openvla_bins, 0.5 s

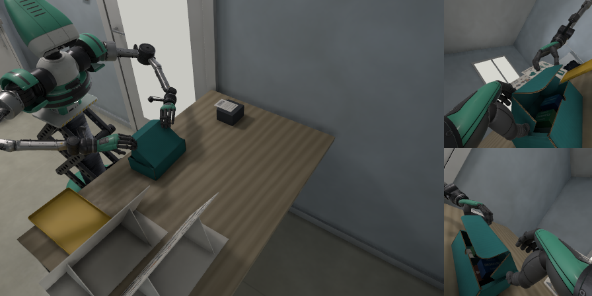R -411 0 1389, 58 40 71, 77 -56 -31, 58, tips 15 11 124, 21 83 125, 4 83 125, -12 84 122, -27 86 109. L -280 -103 1552, 5 99 -12, -1 12 99, 57, tips 15 -11 124, 21 -84 125, 4 -80 125, -12 -81 122, -27 -83 109. Base. Camera 1931, -1 -73 -69

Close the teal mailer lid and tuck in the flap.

120 107 130 141 123 179 172 128 125 128 128 131 128 128 131 128 128 131 128 128 130 128 130 132 131 105 137 125 183 128 131 128 129 124 128 128 123 128 128 124 128 128 127 128 128 128 128
